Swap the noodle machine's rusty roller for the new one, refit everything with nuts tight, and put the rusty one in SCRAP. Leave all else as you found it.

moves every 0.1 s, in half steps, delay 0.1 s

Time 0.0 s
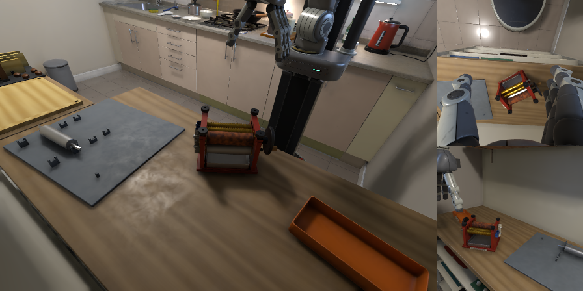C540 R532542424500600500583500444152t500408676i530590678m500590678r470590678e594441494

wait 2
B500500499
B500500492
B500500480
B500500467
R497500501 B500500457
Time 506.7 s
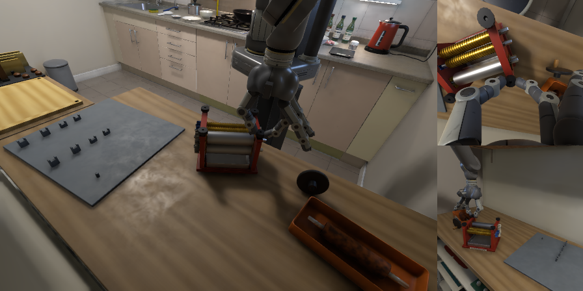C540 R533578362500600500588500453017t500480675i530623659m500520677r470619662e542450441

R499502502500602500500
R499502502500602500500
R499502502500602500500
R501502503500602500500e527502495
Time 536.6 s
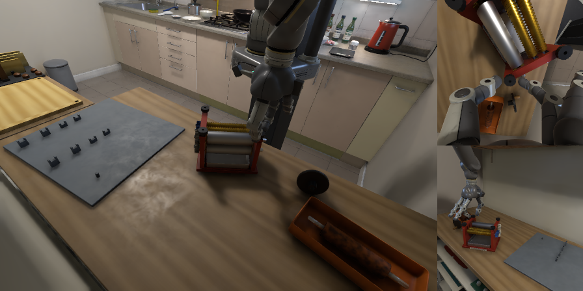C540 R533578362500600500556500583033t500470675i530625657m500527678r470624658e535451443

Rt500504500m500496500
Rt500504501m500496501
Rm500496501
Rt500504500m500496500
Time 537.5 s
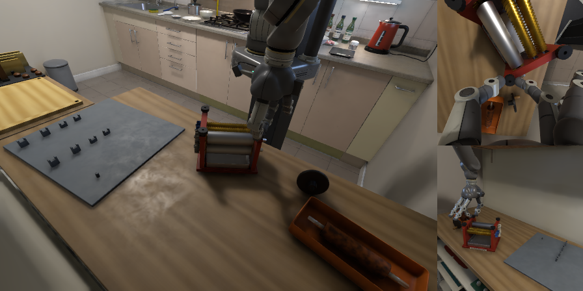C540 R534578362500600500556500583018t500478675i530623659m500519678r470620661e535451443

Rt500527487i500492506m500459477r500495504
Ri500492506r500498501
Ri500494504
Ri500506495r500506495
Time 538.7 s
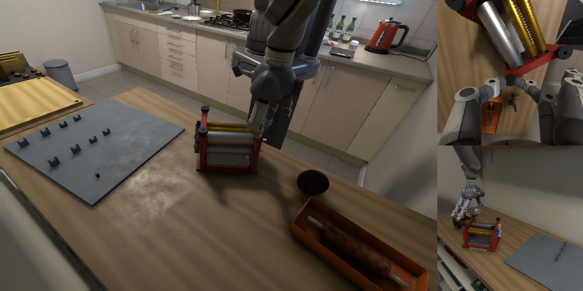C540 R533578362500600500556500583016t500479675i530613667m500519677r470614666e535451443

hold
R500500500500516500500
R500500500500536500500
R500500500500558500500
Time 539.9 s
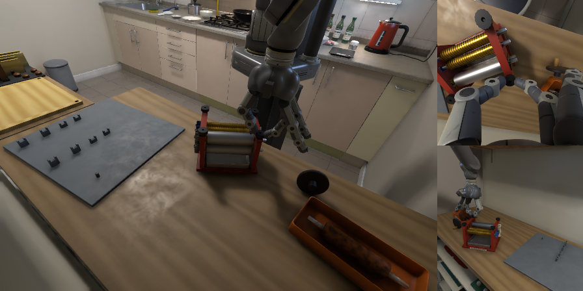C540 R534578362500600500587500451016t500479675i530614666m500519677r470612667e543450442

R500500500500600500500
R499500502500600500500
R499500502500600500500
R499500502500600500500
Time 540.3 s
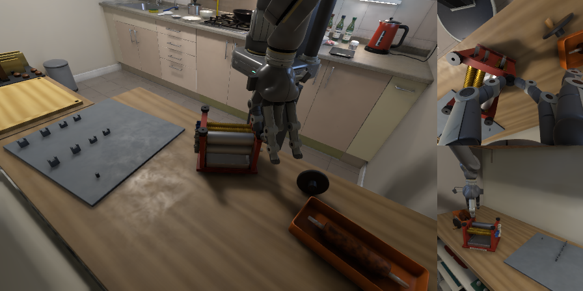C540 R534578362500600500526500404016t500479675i530614666m500519677r470612667e547450441

R499500502500600500500e524500496
R499500502500600500500
R499500502500600500500
R499500502498600499500
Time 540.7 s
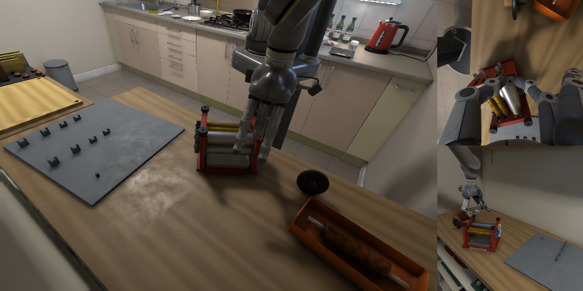C540 R534578362500600500451500413016t500479675i530614666m500519677r470612667e551451440

R499500502500600500500
R499500502500600500500
R500500500500600500500e530504496
R499500502500600500500
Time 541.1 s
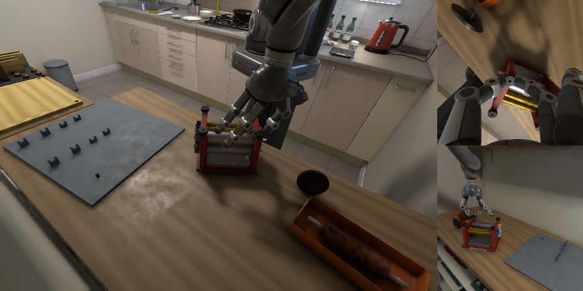C540 R533578362500600500404500473016t500479675i530614666m500518677r470612667e555451439

R502500501500600500500
R500502500500600500500
R500502500500600500500
R500502500501600503500
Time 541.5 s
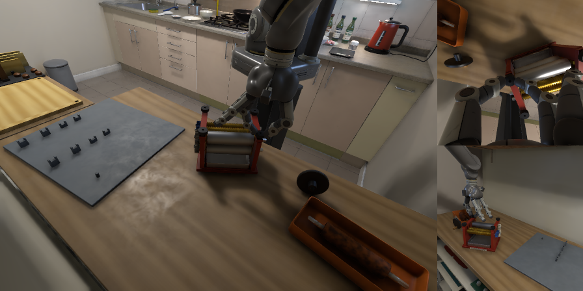C540 R533578362501600500413501549016t500479675i530614666m500519677r470612667e562452438

R500502500502600501500
R500502500500596500500
R500504500500586500500
R500504500500566500500
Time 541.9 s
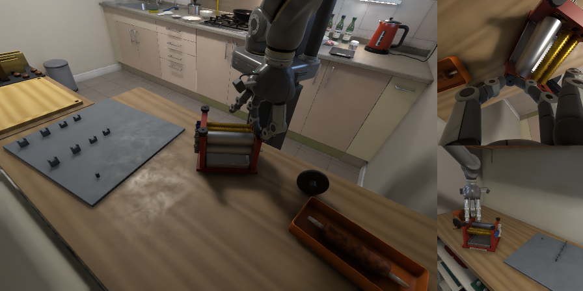C540 R533578362500600500468500595016t500479675i530614666m500519677r470612667e568454437

R500504500500546500500
R502504501502526501500
hold
hold
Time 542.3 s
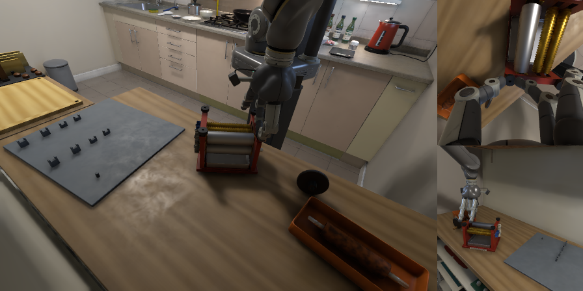C540 R533578362500600500496500600016t500479675i530614666m500519677r470612667e572455436

R500506500500510500500e511506496
R500506500500518500500e515508496
R500506500500522500500
R504506500501520498500
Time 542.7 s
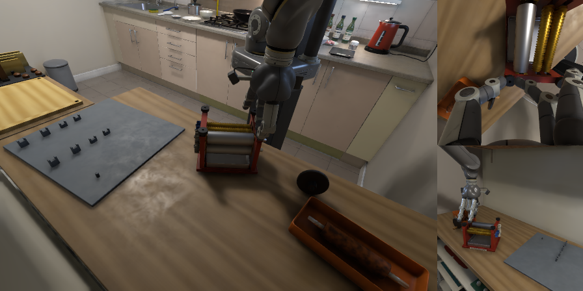C540 R533577362499600500504500600013t500482674i530614666m500518677r470612667e573456436

R509508500501512498500
hold
R508510497
hold
R508508497t500514493m500470484r500505496
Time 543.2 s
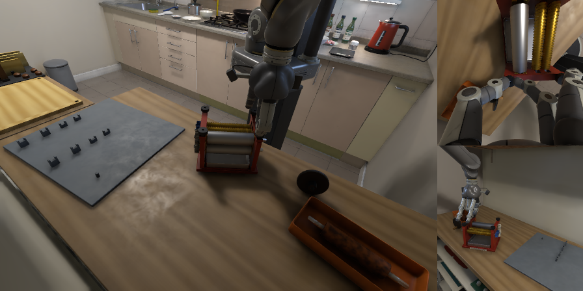C540 R532577363500600499512501599006t500487671i530614666m500516677r470612667e574456436

R508498497t500505498i500502499m500489496r500502499
R508488497503496499500t500499500i500501500m500501500r500501500
R509484495500480500500t500498500m500502500
R505488498500458500500t500496500m500504500
R499496502500436500500t500485503i500504496m500513501r500506496
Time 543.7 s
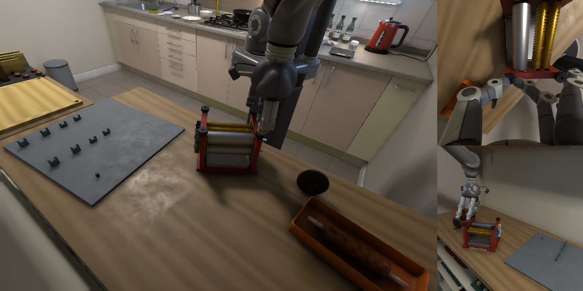C540 R534575362500600500505500600006t500487671i530615665m500516677r470613667e574455437

R498498499500420500500t500485504i500507494m500512501r500507494
R500498500501412498500t500486504i500509493m500510501r500510492
R500498500501408498500i500510492r500508493
R500498500500406500500t500495501r500506495
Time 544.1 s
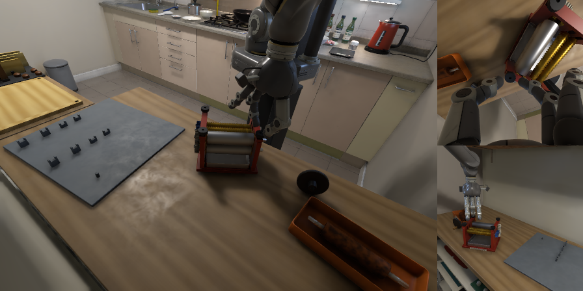C540 R534574362500600500450500586032t500473675i530617664m500528678r470618662e567453439

R500498500500408500500
R499498502500414500500t500498500i500502498r500504497
R500498500500424500500r500502498
R500498500500442500500
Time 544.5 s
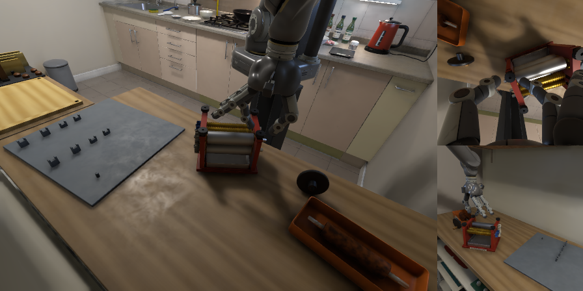C540 R533574362500600500406500533038t500468676i530623659m500530678r470624658e561451440

R500500500500462500500i500503497
R500500500500482500500
hold
hold
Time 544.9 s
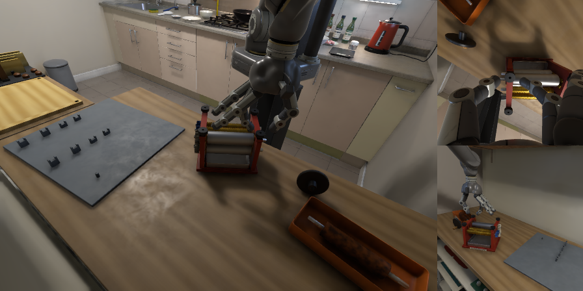C540 R533574362500600500400500501039t500468676i530622659m500530678r470625657e558451441

Ri500504496
hold
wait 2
R499508502
R499516502
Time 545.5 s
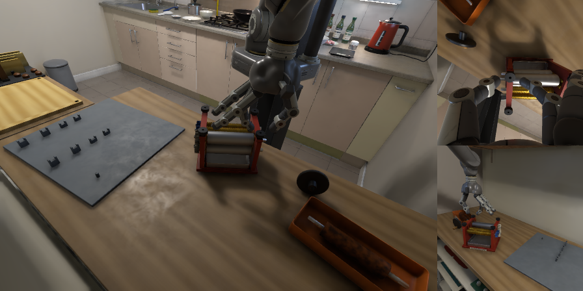C540 R534574362500600500400500502039t500468676i530622659m500530678r470625657e558451441

R500520500
R500516500
R500508500
hold
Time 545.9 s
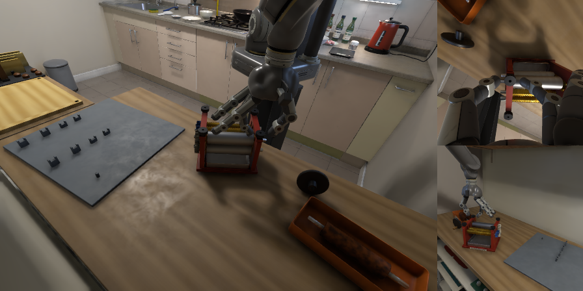C540 R533578362500600500400500502039t500468676i530622659m500530678r470625657e559452439

R499500502
hold
Rt500504500i500502498m500496500
R500500500t500505500m500495500
Rm500495500
Rt500505500i500503497m500495500
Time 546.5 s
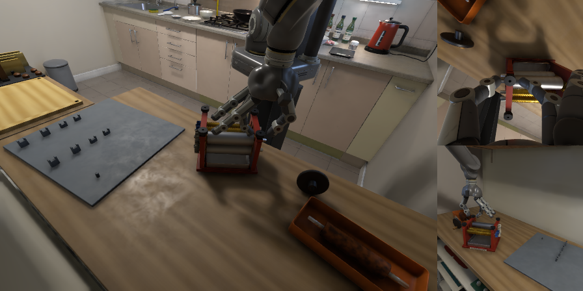C540 R533578362500600500400500502034t500470676i530621660m500527678r470625657e559452439

Rt500504500m500495500
Rt500504500m500495500
Rt500504500m500495500
Rt500504500m500499500
